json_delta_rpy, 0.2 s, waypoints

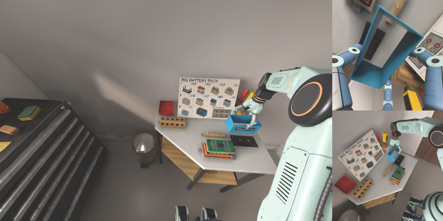R 517 -221 158, 1 0 -100, 100 1 1, 93, tips 0 -63 147, 44 27 147, -43 26 147. Base. Camera 54 215 682, 69 5 -72, 7 -100 0

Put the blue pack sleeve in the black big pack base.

{"arm": {"position": {"x": -60.0, "y": 69.3, "z": 22.7}, "rotation": {"roll": 0.5, "pitch": 0.7, "yaw": 0.1}, "grip": 0.56, "thumb": {"thumb_x": 0.0, "thumb_y": 11.9, "thumb_z": 0.8}, "index": {"index_x": -2.0, "index_y": -8.7, "index_z": -0.9}, "middle": {"middle_x": 2.8, "middle_y": -9.0, "middle_z": -0.7}}, "base": {"forward": 0.4, "left": 0.5, "turn_left": 0.0}}
